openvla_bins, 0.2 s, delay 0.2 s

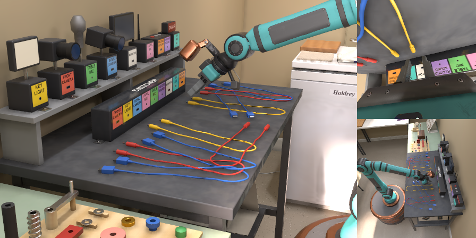R 52 -95 1568, -63 59 51, -42 29 -86, 29. Camera 463, 1 -95 -32

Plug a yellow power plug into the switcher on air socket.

129 141 134 127 129 130 67
